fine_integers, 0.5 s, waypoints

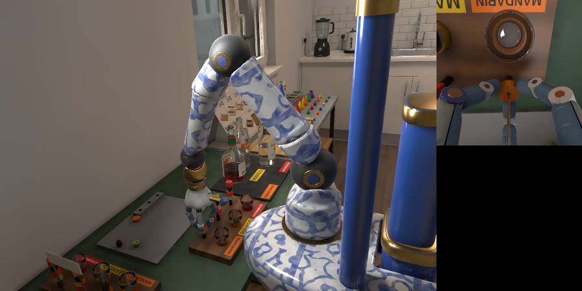R 403 22 68, 0 0 -100, 49 87 0, 23, tips 0 -21 146, 17 10 147, -16 9 147. Base. Camera -103 709 707, 48 -79 -39, -87 -48 -9
40286,2153,6837,8025,30344,-20,2333,0,-2063,14639,1729,970,14667,-1611,919,14683,0,0,0

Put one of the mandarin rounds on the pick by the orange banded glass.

40291,2160,6914,8025,30340,-18,3066,0,-2495,14655,2058,1151,14694,-1945,1182,14724,15,7,1
